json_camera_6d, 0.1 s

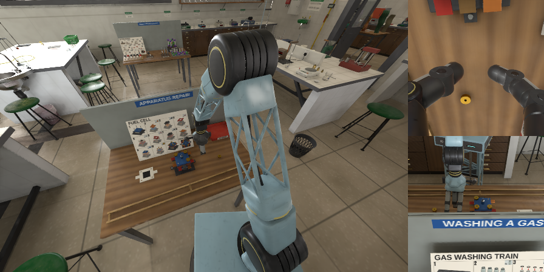R -20 93 946, 0 69 73, -23 -71 67, 31, tips 0 -28 176, 30 124 157, 0 26 178, -30 124 157. Camera 1644, 0 -69 -73
{"arm": {"position": [-0.020, 0.093, 0.946], "rotation": [-0.973, 0.166, -0.160, -0.231, -0.708, 0.667], "gripper": 0.031, "thumb": [0.000, -0.028, 0.176], "index": [0.030, 0.124, 0.157], "middle": [0.000, 0.026, 0.178], "ring": [-0.030, 0.124, 0.157]}}

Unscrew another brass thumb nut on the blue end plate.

{"arm": {"position": [-0.065, 0.082, 0.929], "rotation": [-0.980, 0.142, -0.136, -0.197, -0.713, 0.673], "gripper": 0.032, "thumb": [0.000, -0.028, 0.175], "index": [0.030, 0.125, 0.157], "middle": [0.000, 0.026, 0.178], "ring": [-0.030, 0.125, 0.157]}}
